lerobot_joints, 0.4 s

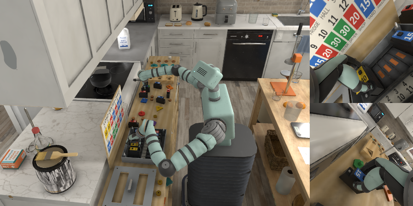R joints 80 72 -82 55 96 -99 133, 567 -593 891, 0 0 -100, -11 -99 0, 20, tips 12 23 104, 17 55 105, 3 55 105. L joints 64 49 -48 112 75 -107 97, 545 138 912, 0 2 -100, -100 3 0, 43, tips 12 -11 105, 18 -66 106, 3 -67 105. Torso joints 206. Base. Camera 269 1187 2012, 10 -80 -58, -99 -9 -4
{"right_j1.pos": 79.6, "right_j2.pos": 71.6, "right_j3.pos": -82.2, "right_j4.pos": 55.3, "right_j5.pos": 95.7, "right_j6.pos": -98.7, "right_j7.pos": 133.2, "right_grip.pos": 25, "right_thumb_x.pos": 12.3, "right_thumb_y.pos": 22.6, "right_thumb_z.pos": 104.1, "right_index_x.pos": 17.4, "right_index_y.pos": 54.7, "right_index_z.pos": 104.8, "right_middle_x.pos": 3.4, "right_middle_y.pos": 55.5, "right_middle_z.pos": 104.7, "left_j1.pos": 64.3, "left_j2.pos": 49.2, "left_j3.pos": -47.5, "left_j4.pos": 112.2, "left_j5.pos": 75.0, "left_j6.pos": -107.2, "left_j7.pos": 97.0, "left_grip.pos": 53, "left_thumb_x.pos": 12.4, "left_thumb_y.pos": -11.3, "left_thumb_z.pos": 104.6, "left_index_x.pos": 17.7, "left_index_y.pos": -66.3, "left_index_z.pos": 105.6, "left_middle_x.pos": 2.7, "left_middle_y.pos": -66.8, "left_middle_z.pos": 105.3, "t1.pos": 206.0, "forward.pos": 0.0, "left.pos": 0.0, "turn_left.pos": 0.0}

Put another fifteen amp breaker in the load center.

{"right_j1.pos": 84.5, "right_j2.pos": 74.8, "right_j3.pos": -80.5, "right_j4.pos": 57.4, "right_j5.pos": 99.1, "right_j6.pos": -106.5, "right_j7.pos": 133.5, "right_grip.pos": 6, "right_thumb_x.pos": 14.5, "right_thumb_y.pos": 40.8, "right_thumb_z.pos": 98.3, "right_index_x.pos": 17.0, "right_index_y.pos": 42.1, "right_index_z.pos": 100.8, "right_middle_x.pos": 3.6, "right_middle_y.pos": 50.2, "right_middle_z.pos": 102.9, "left_j1.pos": 62.5, "left_j2.pos": 48.9, "left_j3.pos": -47.8, "left_j4.pos": 112.1, "left_j5.pos": 72.2, "left_j6.pos": -104.9, "left_j7.pos": 95.5, "left_grip.pos": 35, "left_thumb_x.pos": 15.4, "left_thumb_y.pos": -33.3, "left_thumb_z.pos": 100.6, "left_index_x.pos": 17.0, "left_index_y.pos": -52.4, "left_index_z.pos": 103.3, "left_middle_x.pos": 3.7, "left_middle_y.pos": -57.8, "left_middle_z.pos": 102.3, "t1.pos": 206.1, "forward.pos": 0.0, "left.pos": 0.1, "turn_left.pos": 0.0}
